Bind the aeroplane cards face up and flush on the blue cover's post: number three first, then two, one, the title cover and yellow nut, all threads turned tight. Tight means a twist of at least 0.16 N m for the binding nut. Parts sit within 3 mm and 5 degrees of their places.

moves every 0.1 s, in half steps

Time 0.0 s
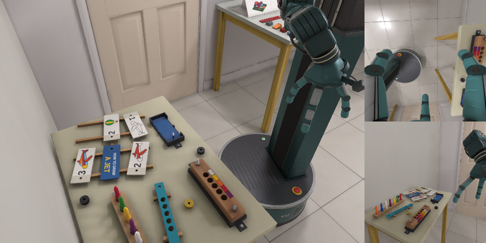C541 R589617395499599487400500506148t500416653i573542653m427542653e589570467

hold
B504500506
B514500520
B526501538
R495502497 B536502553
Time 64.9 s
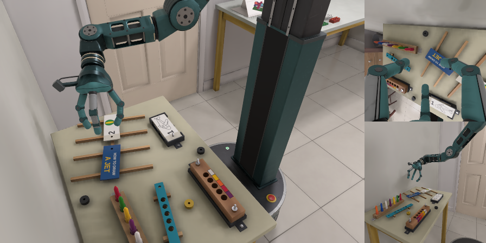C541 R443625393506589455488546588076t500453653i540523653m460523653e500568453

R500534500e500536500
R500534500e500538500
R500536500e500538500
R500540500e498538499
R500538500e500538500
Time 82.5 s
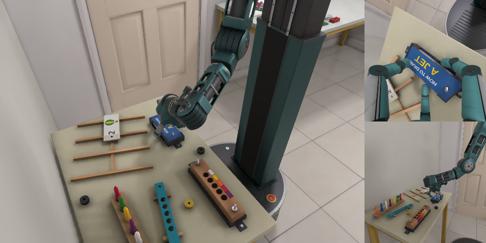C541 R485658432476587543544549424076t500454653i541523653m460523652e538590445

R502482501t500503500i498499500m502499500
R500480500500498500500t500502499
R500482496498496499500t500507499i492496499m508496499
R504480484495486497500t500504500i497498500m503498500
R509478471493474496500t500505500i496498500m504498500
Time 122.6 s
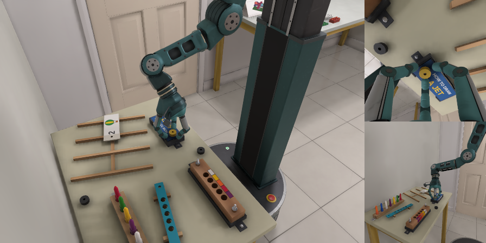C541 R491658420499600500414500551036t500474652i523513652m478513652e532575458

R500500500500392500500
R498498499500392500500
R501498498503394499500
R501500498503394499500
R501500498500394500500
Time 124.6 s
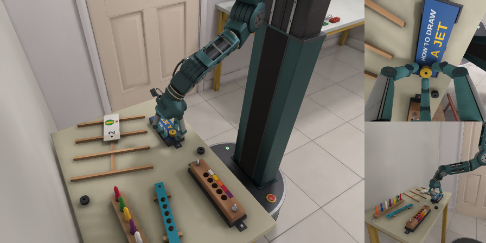C541 R491658420500600500597500525032t500476652i521512652m479512652e552578468

R500502500499466502500t500504500i496498500m504498500
Rt500504500i496498500m504498500
R500502500500498500500t500504500i501500500m504498500
Rt500504500m504498500
R498502499t500504500m504498500
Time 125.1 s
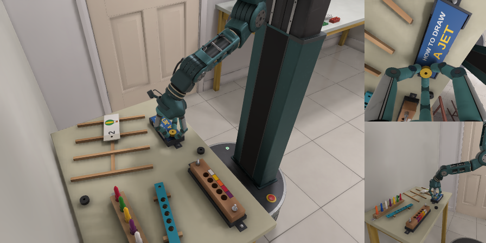C541 R491658420500600500594500535024t500481652i520511652m484509653e553578469

R500502500500510500500t500502499i496498499m504498498
R499502502500524500500t500509495i485492493m514492492
R501502503501544498500t500516491i476486486m522487485
R500502500501568498500t500519489i474485484m526485482
R498500499500588500500t500519490i476486485m525486483
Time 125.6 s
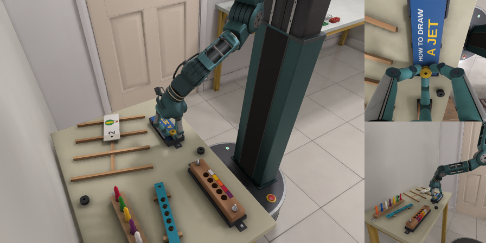C541 R491658420500600500600500494019t500483651i517510651m486508651e550578466

R498500499500600500500
R498500499500606500500
R500500500500608500500
R500500500501608498500
R500500500501608498500
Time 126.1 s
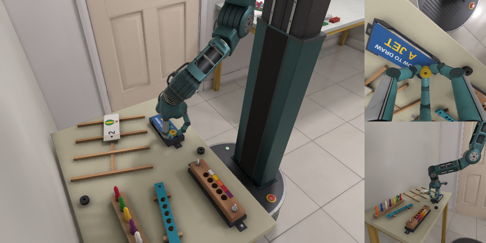C541 R491658420500600499549500413019t500483651i517510651m486508651e540575453

R500500500501608498500
R501500498501608498500
R500500500500608500500
R498500499498608499500
R498500499498608499500
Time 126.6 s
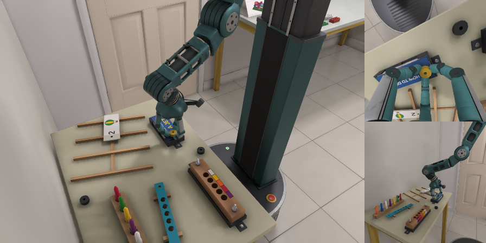C541 R491658420500600500450500413019t500483651i516509651m486508651e527571444

R499500497500606500500
R499500497500606500500
R499500497498608499500
R499500497497608501500
R499500497497608501500
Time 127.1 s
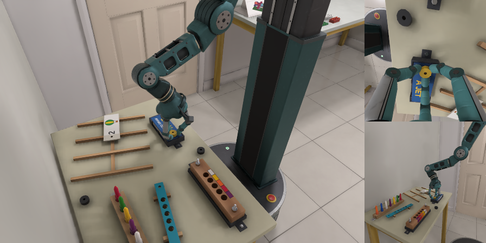C541 R491658420500600501400500497019t500482651i516509651m486508651e523571449

R499500497497608501500
R497500496499608502500
R496500498499608502500
R496500498499608502500
R496500498499608502500
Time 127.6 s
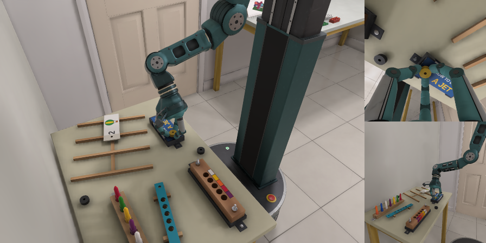C541 R492658420500600501446499584019t500482651i516509651m486508651e535576460

R496500498499608502500i478486486m523485484
R496500498499608502500
R498500499499606502500
R497502501501600503500t500520489i478486486m523485484
R497502501501586503500i478486486m523485484
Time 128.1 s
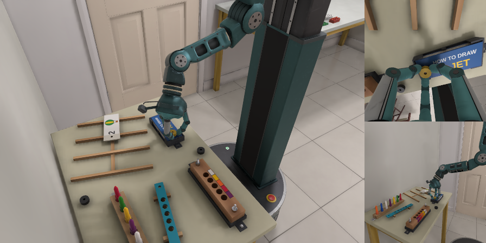C541 R492658420501600501539499592019t500482651i516509651m486508651e550578467

R498500499498574504500i478486486m523485484
R496500498499558502500i478486486m523485484
R496500498499540502500i478486486m523485484
R496500498499520502500i478486486m523485484
Ri478486486m523485484
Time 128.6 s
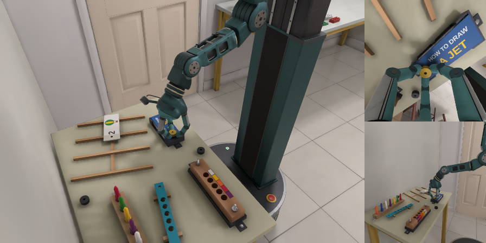C541 R492658420500600499571500571019t500483651i516509651m486508651e554578469

Ri478486486m523485484
Ri478486486m523485484
R498500499i478486486m523485484
Ri478486485m523484484
Ri478486485m523484484
Ri478485485m523484484
Rt500515492i483489490m518488489
Rt500505498i494496497m506496497
Rt500499500i501500500m499500500
Rt500499500
Rt500498500i501501500m499501500
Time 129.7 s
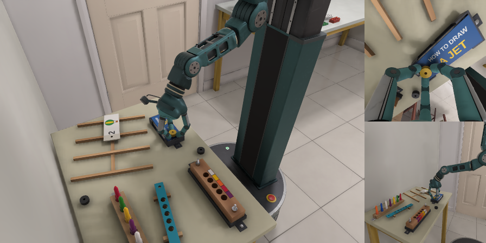C541 R491658420500600499571501571023t500481652i518511652m484509652e554578469

Rt500498500i501501500m499501500
hold
Rm500500499
R500502500
hold
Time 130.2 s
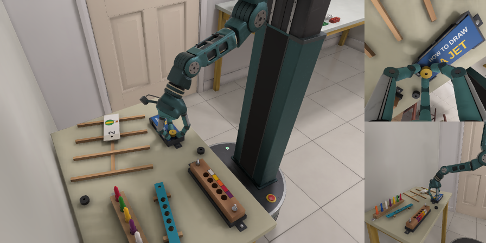C541 R491658420500600499571501570026t500479652i519511652m482510652e554578469

hold
hold
R500496500t500494500i505503500m495503500
R500490500t500488500i512507500m488507500
R500484500t500483500i516509500m483510500
R502476501t500481501i517510501m483510501
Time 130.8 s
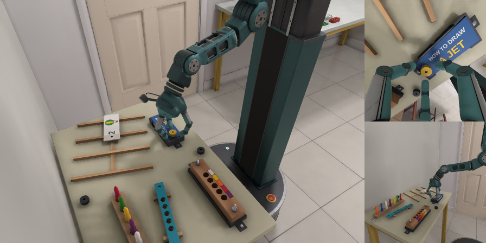C541 R491656420500600499571501570054t500465652i531518652m470518652e554578470

R504466502i511506501
R508456506
R517448514
R527446521
R533446527
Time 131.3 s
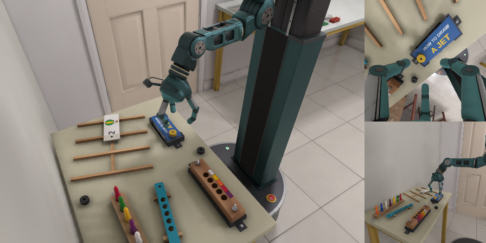C541 R496642423499600499571501571073t500455653i539523653m461522653e560577474

R533446527
R525452520
R517460514
R508472506
R504484502
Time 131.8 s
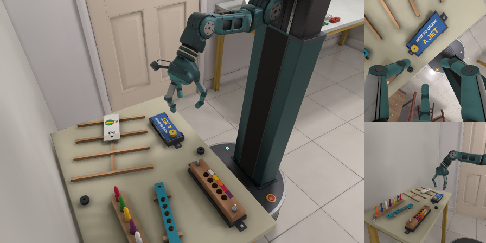C541 R501631428500600499571501570073t500455653i539523653m461522653e567575479

R500492500
hold
hold
hold
hold
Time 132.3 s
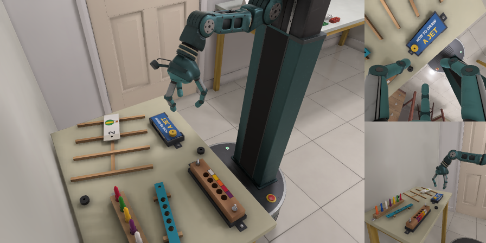C541 R501631428500600499571501570073t500455653i539523653m461522653e567575479

hold
hold
hold
hold
hold
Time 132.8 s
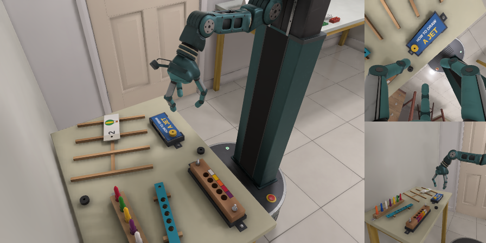C541 R501631428500600499571500570073t500455653i539523653m461522653e567575479

done
